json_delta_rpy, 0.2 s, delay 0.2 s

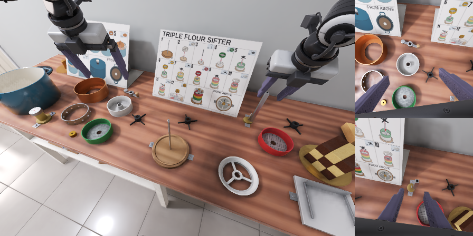R 540 -295 988, 40 -11 -91, -27 -96 0, 50. L 586 272 1022, 30 0 -95, -2 -100 0, 128. Base. Camera 149 3 1288, 67 3 -74, 4 -100 0

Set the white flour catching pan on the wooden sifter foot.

{"right": {"position": {"x": 0.6, "y": 0.4, "z": -1.6}}, "left": {"position": {"x": 16.3, "y": 8.4, "z": -43.0}, "rotation": {"roll": 0.2, "pitch": -2.7, "yaw": -0.1}}}
